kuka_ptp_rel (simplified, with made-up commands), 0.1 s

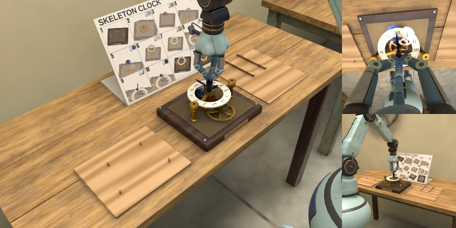R joints 19 22 103 4 46 118, 443 -157 153, 1 0 -100, -76 -65 -1, 0, tips 0 -8 146, 7 4 146, -6 4 146. Torso joints 248. Base. Camera 60 620 758, 42 -62 -66, -84 -54 -3

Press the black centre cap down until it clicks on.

PTP_REL {A1 0.12, A2 -1.00, A3 -1.55, A4 -0.13, A5 2.58, A6 0.11}
GRIP(9.8)
SET_thumb({thumb_x 0.0, thumb_y -2.6, thumb_z 0.6})
SET_index({index_x 2.9, index_y 1.3, index_z 0.8})
SET_middle({middle_x -3.1, middle_y 1.9, middle_z 1.0})
